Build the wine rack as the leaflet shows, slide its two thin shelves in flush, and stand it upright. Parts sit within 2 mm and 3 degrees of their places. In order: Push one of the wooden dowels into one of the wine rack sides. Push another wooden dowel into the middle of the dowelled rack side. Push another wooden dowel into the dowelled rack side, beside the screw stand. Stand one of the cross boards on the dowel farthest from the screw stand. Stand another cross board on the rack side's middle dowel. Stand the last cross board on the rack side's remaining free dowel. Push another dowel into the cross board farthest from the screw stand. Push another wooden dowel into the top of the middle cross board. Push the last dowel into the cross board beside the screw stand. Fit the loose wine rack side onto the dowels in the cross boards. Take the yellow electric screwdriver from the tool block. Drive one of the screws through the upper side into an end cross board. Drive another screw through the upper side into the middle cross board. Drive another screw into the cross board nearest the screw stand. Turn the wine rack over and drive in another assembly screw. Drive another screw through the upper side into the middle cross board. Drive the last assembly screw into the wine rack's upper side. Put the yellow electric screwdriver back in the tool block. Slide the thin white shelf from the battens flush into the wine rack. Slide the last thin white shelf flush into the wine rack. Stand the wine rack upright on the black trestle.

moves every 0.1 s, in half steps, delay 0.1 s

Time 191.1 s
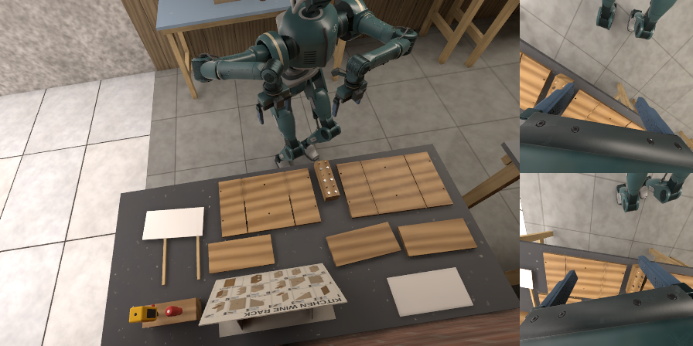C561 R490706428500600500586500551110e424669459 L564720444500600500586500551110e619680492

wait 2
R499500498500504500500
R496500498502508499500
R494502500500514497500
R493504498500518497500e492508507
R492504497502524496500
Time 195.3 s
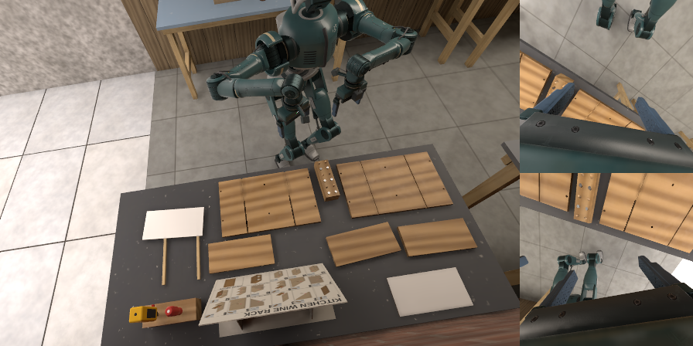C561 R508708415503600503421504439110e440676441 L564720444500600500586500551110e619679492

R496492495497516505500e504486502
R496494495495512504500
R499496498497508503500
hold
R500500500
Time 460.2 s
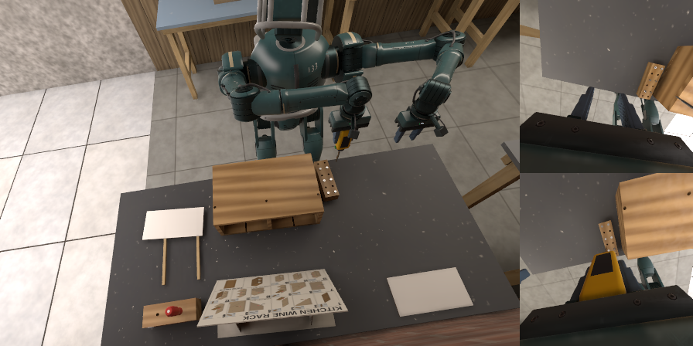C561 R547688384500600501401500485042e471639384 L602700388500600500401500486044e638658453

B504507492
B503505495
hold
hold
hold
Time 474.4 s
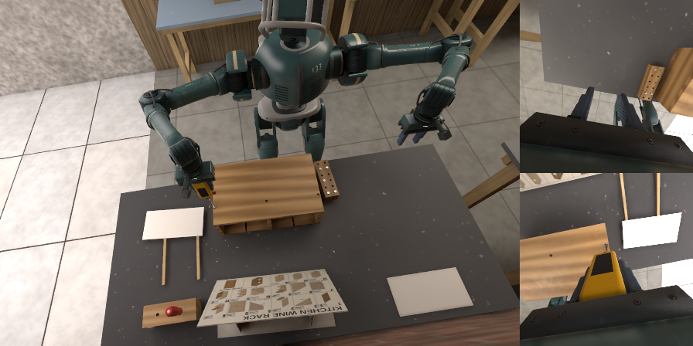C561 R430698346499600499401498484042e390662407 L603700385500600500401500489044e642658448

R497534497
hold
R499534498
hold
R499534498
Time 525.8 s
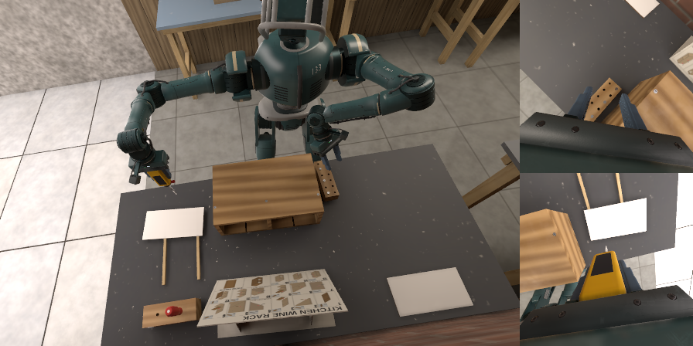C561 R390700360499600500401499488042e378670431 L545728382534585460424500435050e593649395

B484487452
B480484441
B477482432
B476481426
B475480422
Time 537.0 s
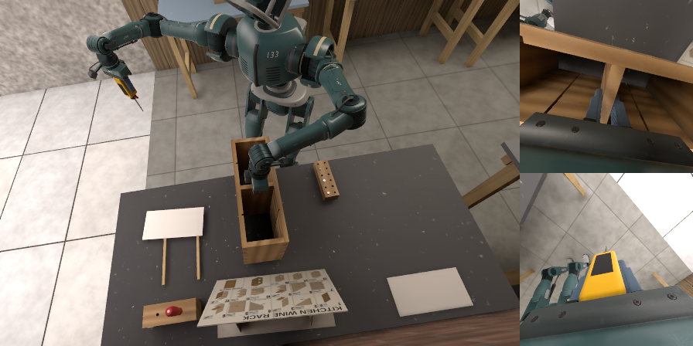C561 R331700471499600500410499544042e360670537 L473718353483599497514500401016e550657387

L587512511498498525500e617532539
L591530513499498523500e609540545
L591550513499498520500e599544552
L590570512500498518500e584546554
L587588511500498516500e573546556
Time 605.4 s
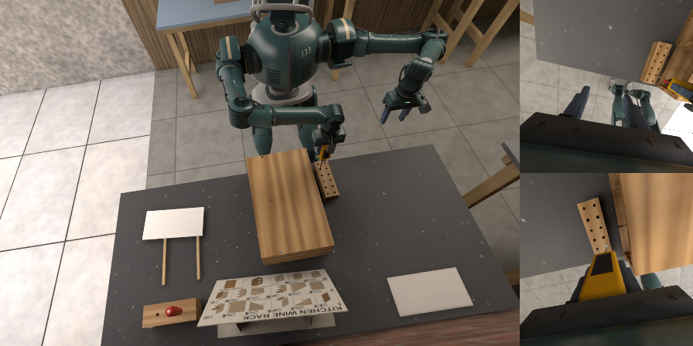C561 R539727399499600501401499485042e464663397 L596700410498600499401498485058e635668471

R500498500
hold
hold
R500478500
R500456500
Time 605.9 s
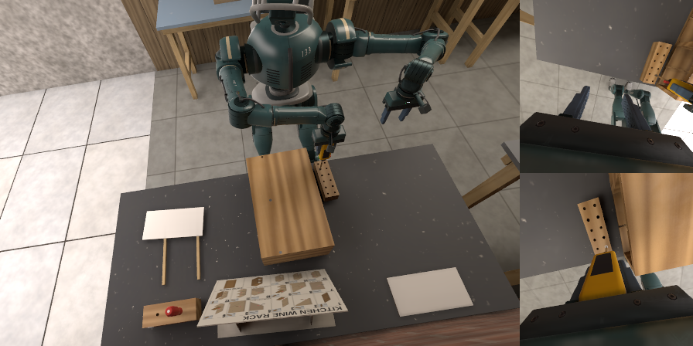C561 R539727399499600500401499485042e464663397 L596700410498600499401498485058e635668471

R500444500
R500446500
R500448500
R500450503
R500466503
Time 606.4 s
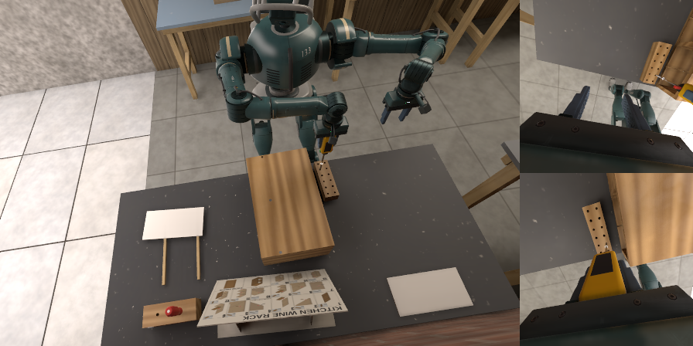C561 R539714399499600500401499485042e463657398 L596700410498600499401498485058e635668471

hold
hold
hold
hold
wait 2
R494478500
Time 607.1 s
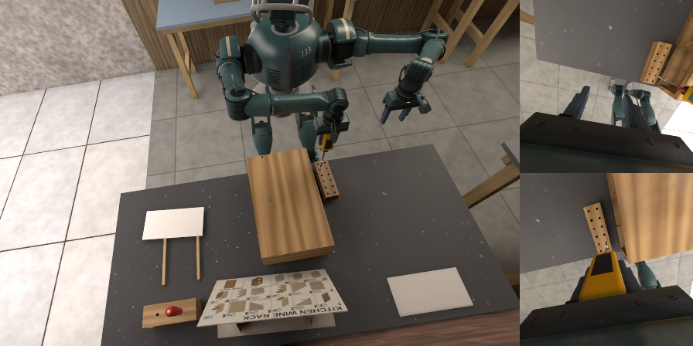C561 R539711399499600500401499485042e463655399 L596700410498600499401498485058e635668471

R489454502
R480426502
R473410502
R464404505500502500500
R457408506
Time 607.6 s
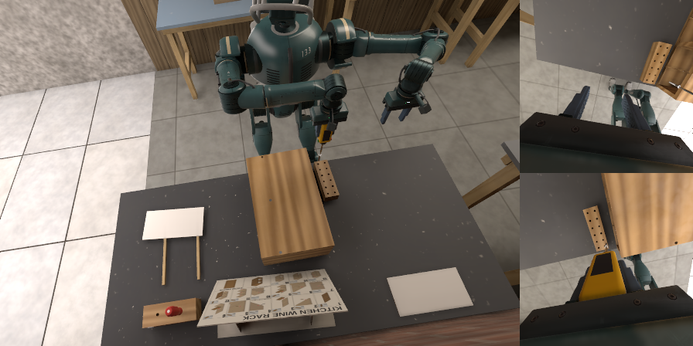C561 R534696399499600500401499485042e460649400 L596700410498600499401498485058e635668471

R440426507
R422446508
R407472507500500500500
R403490508
R400506508
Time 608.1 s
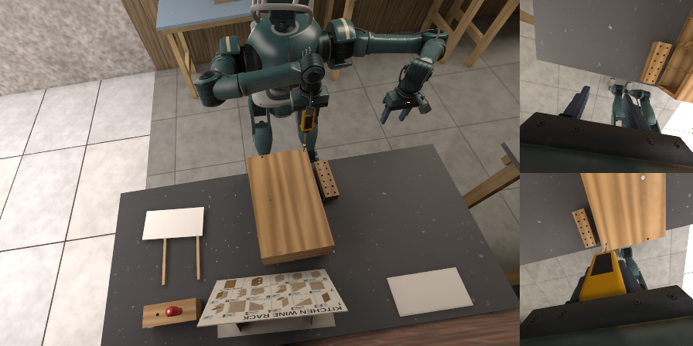C561 R515682401500600499401500486042e444642402 L596700410498600499401498485058e635668471

R399510509
R399512509
R399512509
R399512509
R403512508
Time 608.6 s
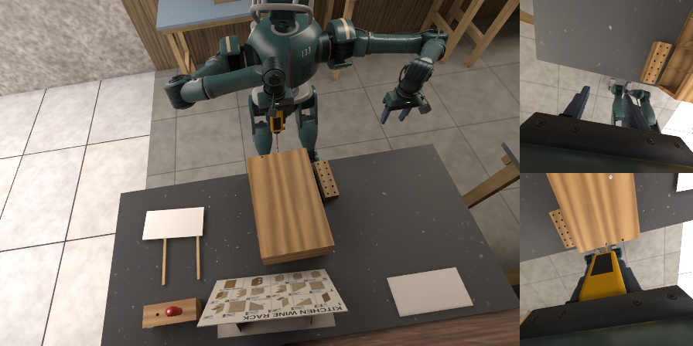C561 R489684403500600499401500486042e418646405 L596700410498600499401498485058e635668471

R426518506
R453524504
R480518502
R494506500
R500498500
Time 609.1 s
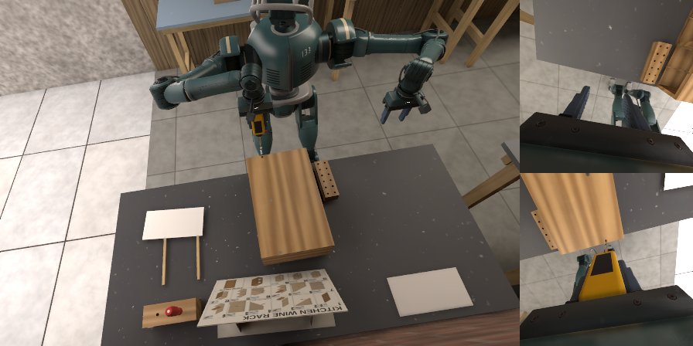C561 R475689404499600499401499486042e403653412 L596700410498600499401498485058e635668471

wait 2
R502506493
R504512489
R502512490
R500508497
R500508500
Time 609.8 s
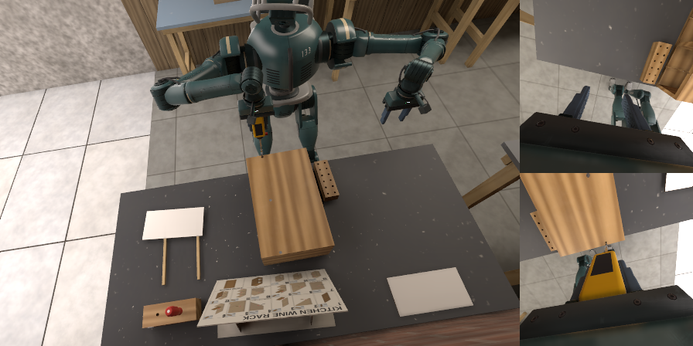C561 R475691402499600499401499486042e403654411 L596700410498600499401498485058e635668471

R500512500
R500514500
R500514500
R500514500
R500514500
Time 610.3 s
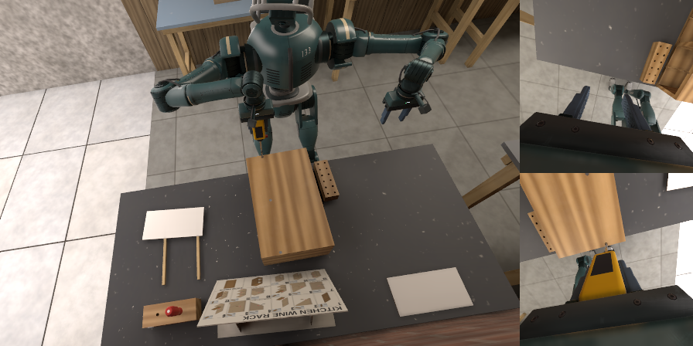C561 R475694402499600499401499486042e402655411 L596700410498600499401498485058e635668471

R498512501
R500510500
R500512500
hold
hold
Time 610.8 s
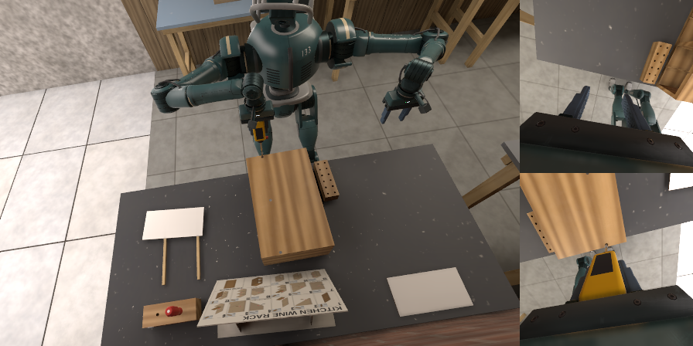C561 R476696402500600498401500486042e402656411 L596700410498600498401498485058e635668471

hold
R498514501
R498520501
R500524500
R499526498
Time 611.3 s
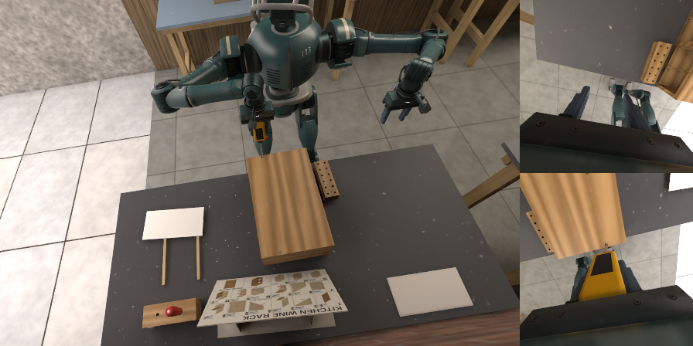C561 R475697402499600498401499485042e402657411 L596700410498600499401498485058e635668471

R499526498
R499526498
R499526498
R499526498
R499528498
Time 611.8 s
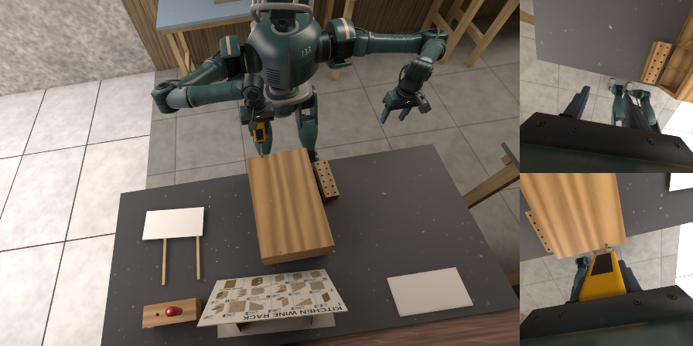C561 R475698402499600498401499485042e402657411 L596700410498600498401498485058e635668471

hold
R499528498
hold
R499528498
hold
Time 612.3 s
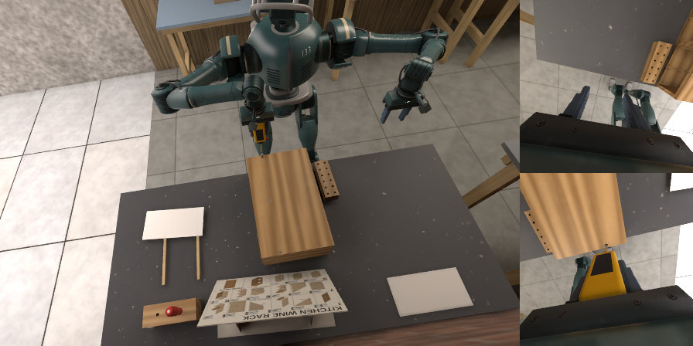C561 R475698402499600498401499484042e402657411 L596700410498600498401498485058e635668471

hold
R499528498
hold
R499528498
hold
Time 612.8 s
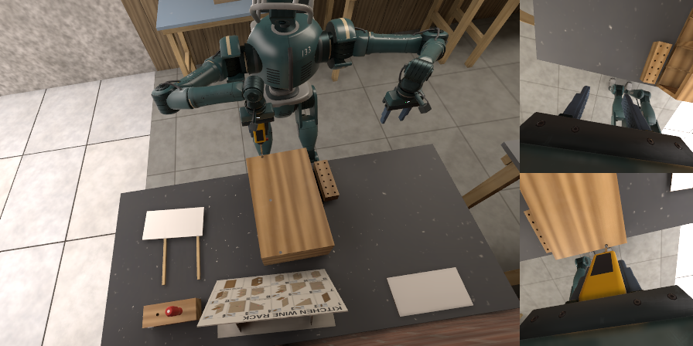C561 R475699402499600498401499484042e402658411 L596700410498600498401498485058e635668471

R499528498
R499528498502506499500
hold
R499528498
hold
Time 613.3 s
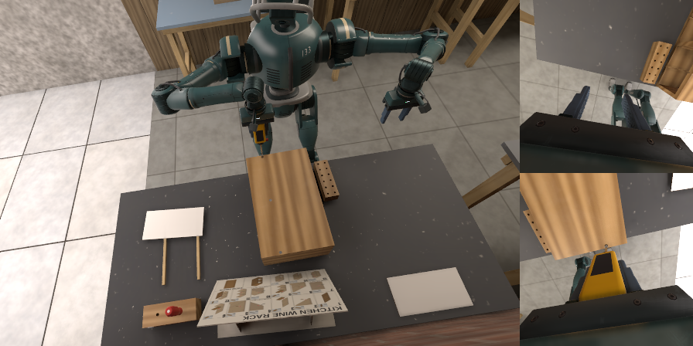C561 R475700402499600498401499484042e402658411 L596700410498600498401498485058e635668471

R499528498
R499528498
hold
R499528498
R499528498
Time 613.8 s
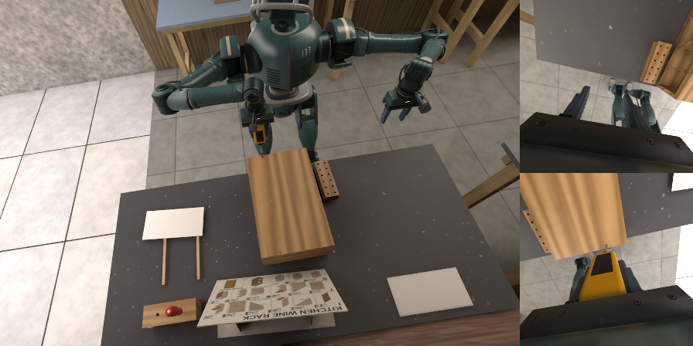C561 R475701402499600498401499484042e401659411 L596700410498600498401498485058e635668471

R499528498
R499528498
R499528498
R499528498
R499528498
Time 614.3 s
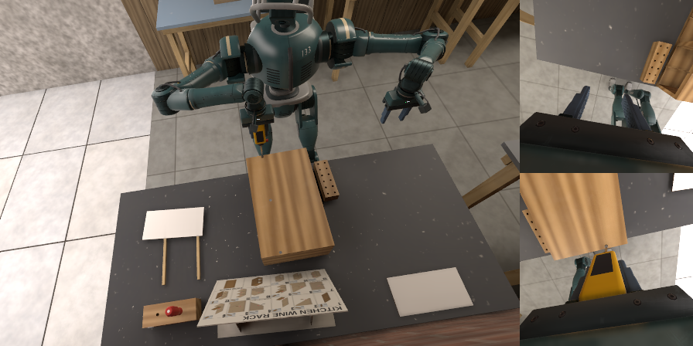C561 R475701402499600498401499483042e401659411 L596700410498600498401498485058e635668471

R499528498
R499528498
R499528498
R499528498
R499528498
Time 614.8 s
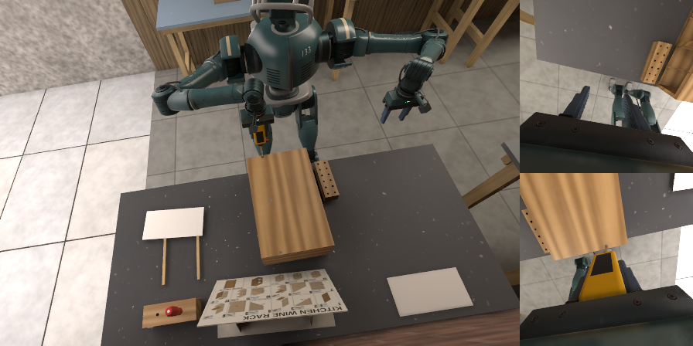C561 R475702402500600498401499483042e401659411 L596700410498600498401498485058e635668471

R499528498
R499528498
R499528498
R499528498
R499528498
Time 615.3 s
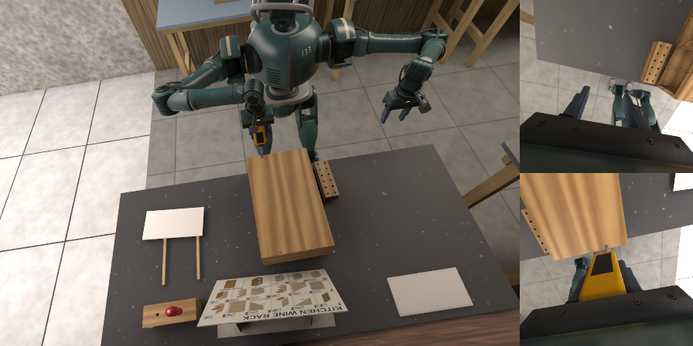C561 R475702402500600498401499483042e401659411 L596700410498600498401498485058e635668471

R499528498
R499528498
R499528498
R499528498
R499528498
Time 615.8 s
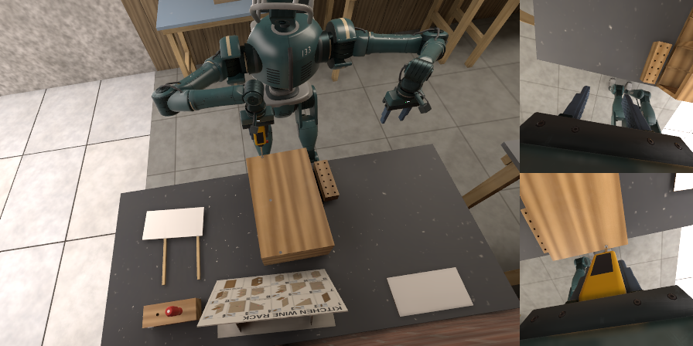C561 R475703402500600498402499483042e401660411 L596700410498600498401498485058e635668471

R499528498
R499528498
R499528498
R499528498
R499528498
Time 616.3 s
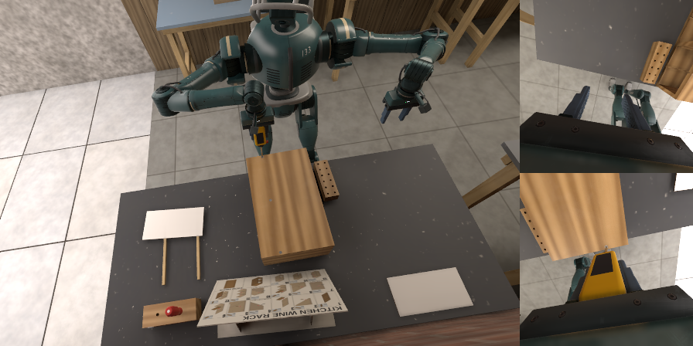C561 R475704402500600498402499482042e401660411 L596700410498600498401498485058e635668471

R499528498
R499528498
R499528498
hold
hold
R499526498503506500500
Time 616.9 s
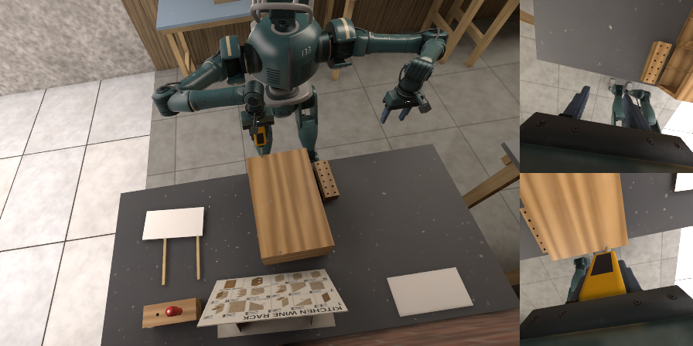C561 R475704402500600498402499482042e401660411 L596700410498600498401498485058e635668471

R499524498503502500500
R499516498503500500500
R499506498
R499496498502500499500
R500484500502498499500
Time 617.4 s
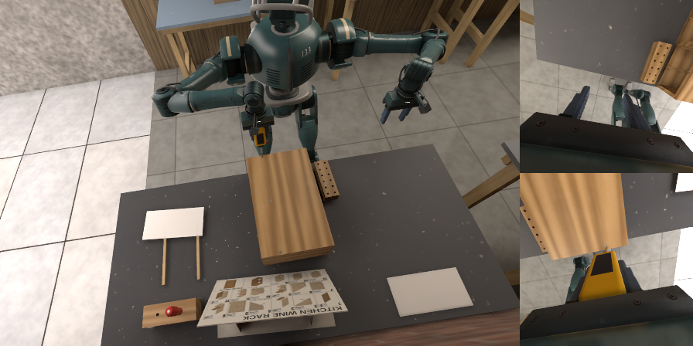C561 R475704402500600499402499481042e401660410 L596700410498600499401498485058e635668471

R500466500
R498456501
R482464497498498501500
R461480495500496500500
R430496490500492500500
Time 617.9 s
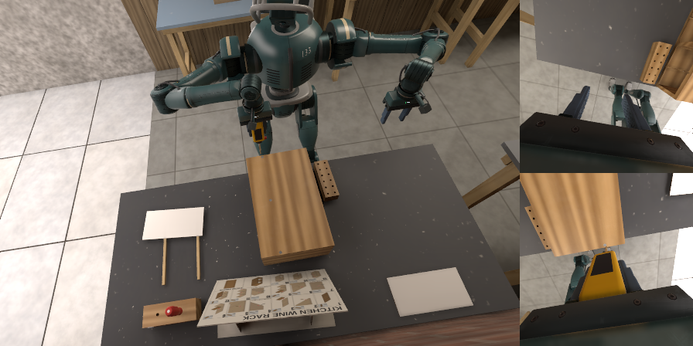C561 R473696401500600499402499479042e401658412 L596700410498600499401498485058e635668471

R406508487500490500500
R395514483500488500500
R395514483500488500500
R395512483500488500500
R395512483500488500500
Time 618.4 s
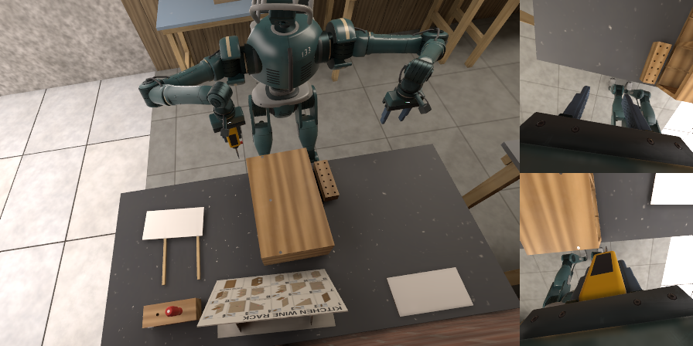C561 R448699397500600499405500470042e384665427 L596700410498600499401498485058e635668471

R395512483498488501500
R395512483498488501500
R396512485500488500500
R396514485501488502500
R395514483500488503500
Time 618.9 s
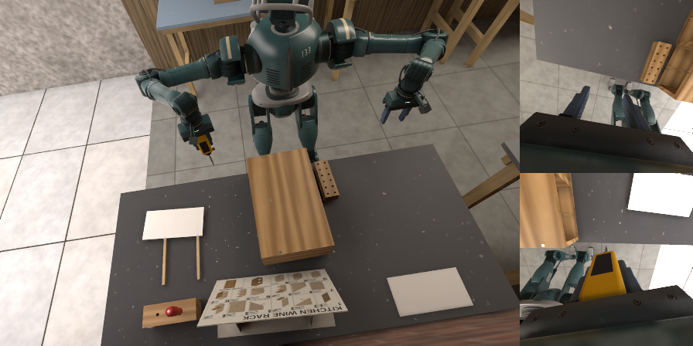C561 R421702393501600500408501460042e373670445 L596700410498600499401498485058e635668471

R395512483498488501500
R395512483498488501500
R395512483498486501500
R398512483500486500500
R396510482500488500500
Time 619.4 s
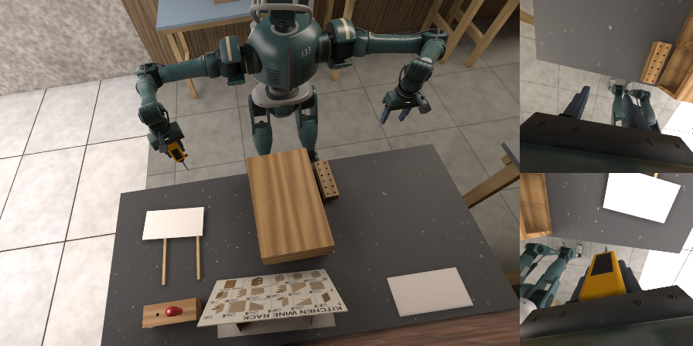C561 R394706388500600500414500450042e370673457 L596700410498600499401498485058e635668471

R395512483498488501500
R395512483498488501500
R396512482498488501500
R398510481498488501500
R396510482498488501500
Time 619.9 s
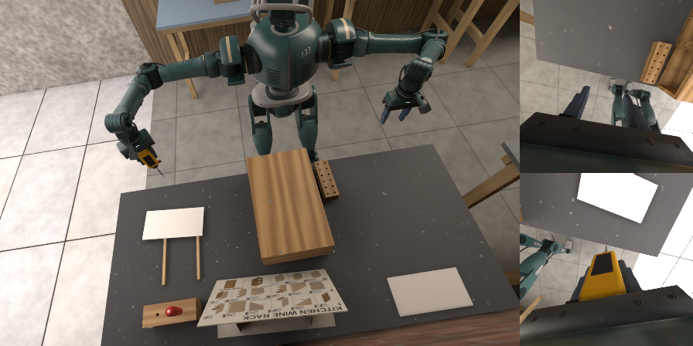C561 R366710384501600500419500441042e370673458 L596700410498600499401498485058e635668471

R400510484500488500500
R417510485501490502500
R437506486500492503500e511492467 Le498500501
R467500489498494501500
hold
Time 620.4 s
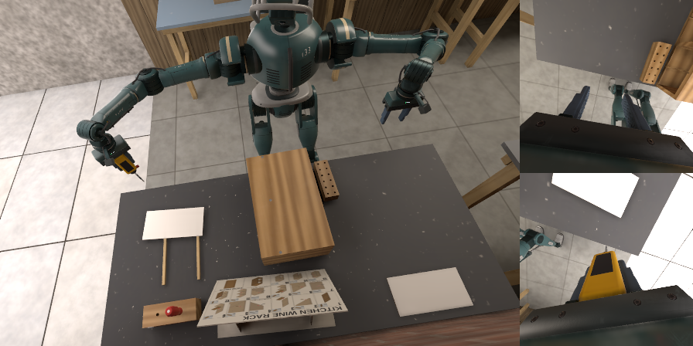C561 R344712381500600500424500435042e372672450 L596700410498600499401498485058e635668471

R503498497
hold
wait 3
B500498502
B499495505
B498492509
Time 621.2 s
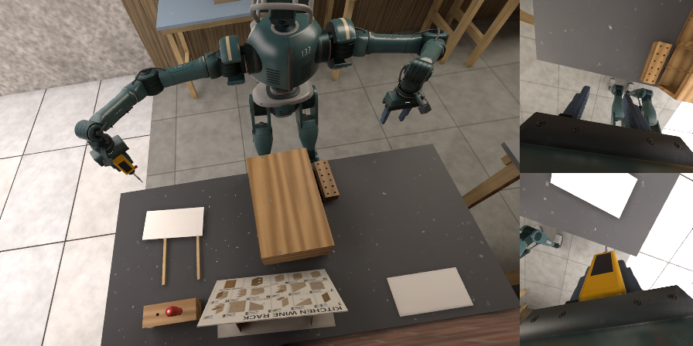C561 R344712380501600500425500434042e372672449 L596700410498600499401498485058e635668471

B497489511
B496487513
B495485516
B495482519
B495479521
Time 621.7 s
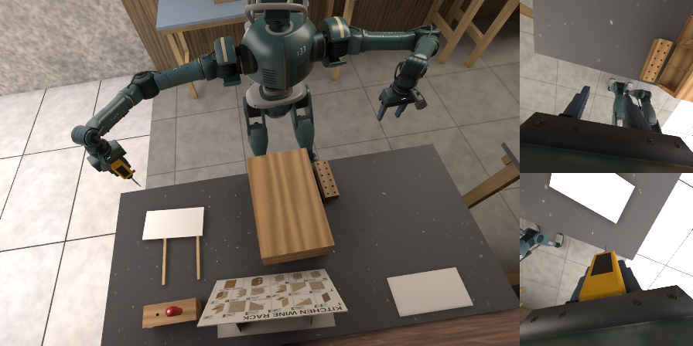C561 R343712374501600500428500431042e368672444 L594700415498600499402498481058e630668478

B494477523
B493475526
B492473528
B492471530
B492469532
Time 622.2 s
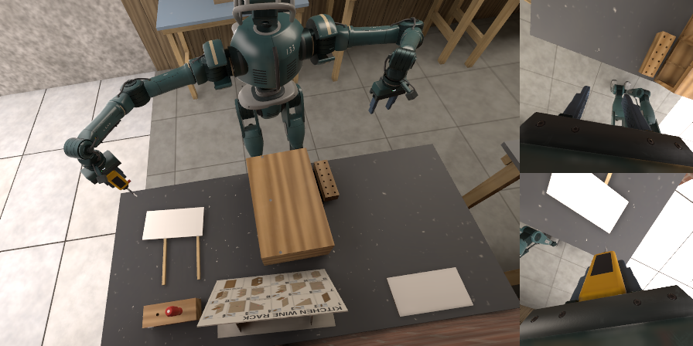C561 R342712362501600500434500425042e360672434 L588700425498600498404498473058e618668491

B492467534
B491465536
B491464537
B490463539
B490462540
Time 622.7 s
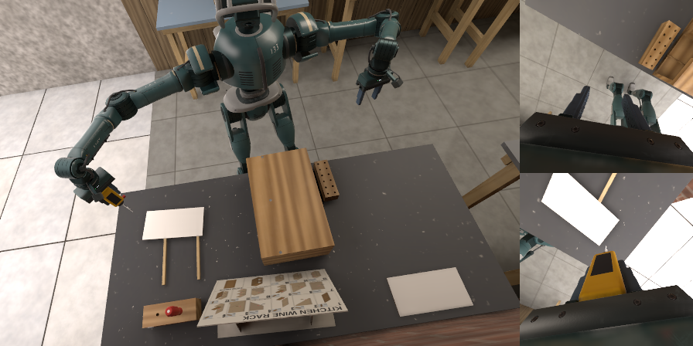C561 R341712345501600500444500417042e351672418 L577700438499600498408498461058e600668507

B490460541
B490459541
B489459542
B489458543
B489458544
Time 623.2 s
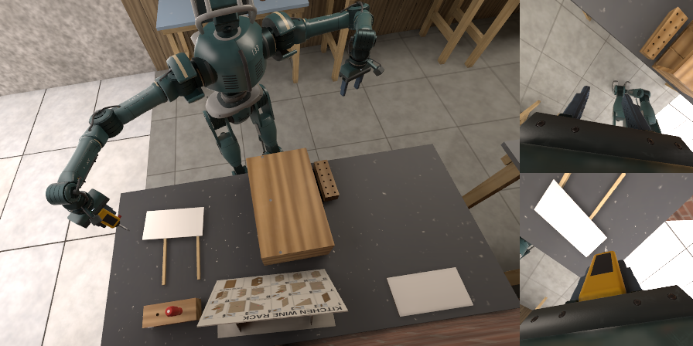C561 R343712324501600500457500410042e342672399 L563700451499600498415498448058e575668523

B489457544
B489457544
B490458544
B490459543
B490459542
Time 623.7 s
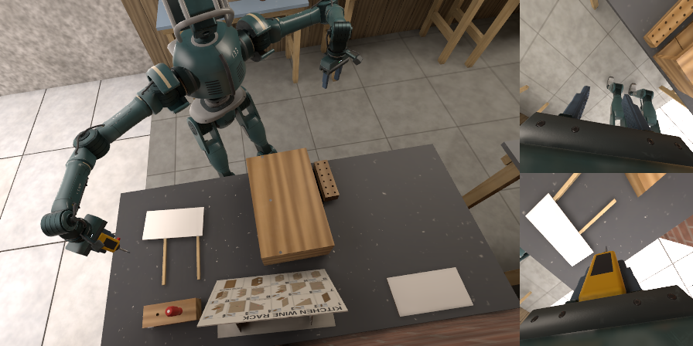C561 R349712303501600500472500404042e336672376 L546700463499600498424498435058e546668536

B489459542
B489460542
B490461541
B490462539
B491463537
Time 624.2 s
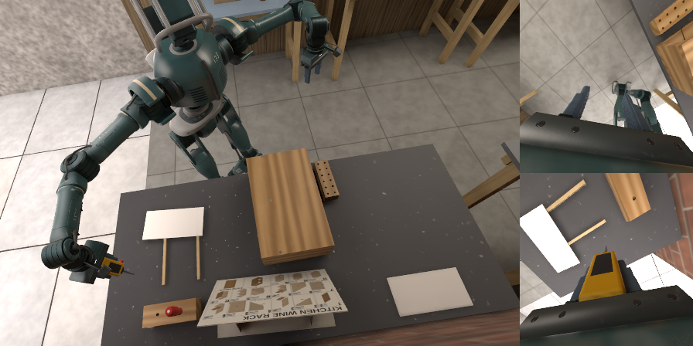C561 R358712284501600500487500401042e334672354 L528700472500600498435498424058e518668544

B491465536
B491467534
B491469532
B492470531
B493472529
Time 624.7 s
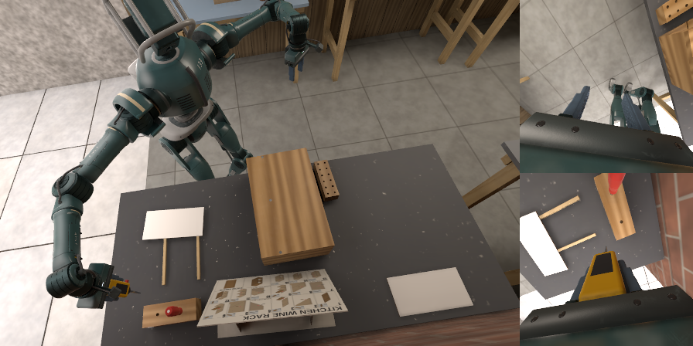C561 R368712269501600500500500400042e334672335 L512700477500600498445498416058e492668547

B493474527
B494477524
B494479522
B495481519
B495484517
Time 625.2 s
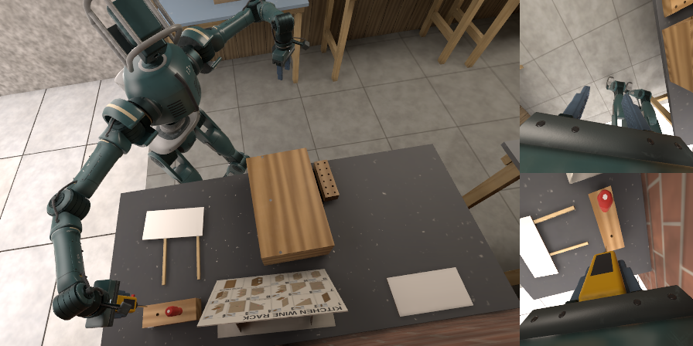C561 R376712259501600500509500400042e337672322 L500700480500600498454498411058e474668548

B496486514
B497489512
B498491509
B498494506
hold
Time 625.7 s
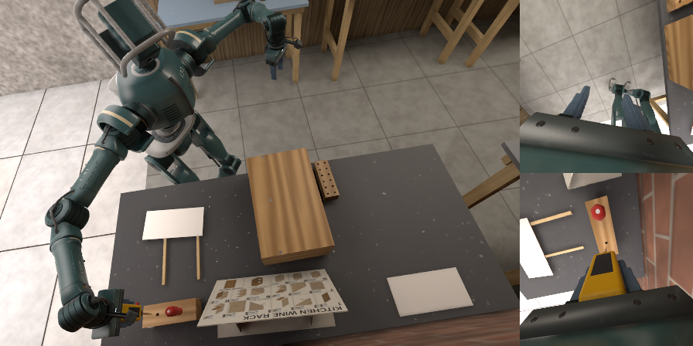C561 R381712253501600500514500401042e338672315 L494700481500600498458498409058e464668547

hold
hold
hold
hold
hold
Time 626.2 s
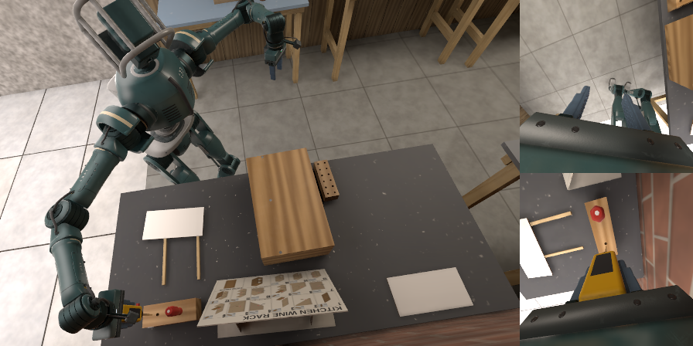C561 R381712253501600500515500401042e338672314 L493700481500600498458498409058e463668547

R496526501
R492548499
R490540501500502500500
hold
R500498503
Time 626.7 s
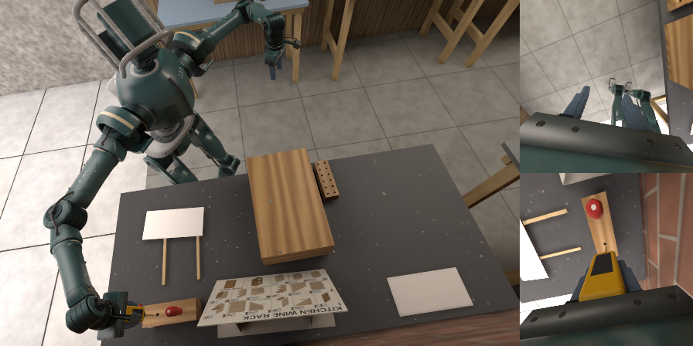C561 R379720253501600500514500401042e336673315 L493700481500600498458498409058e463668547

hold
hold
hold
R506506500
R511516504
R510518502
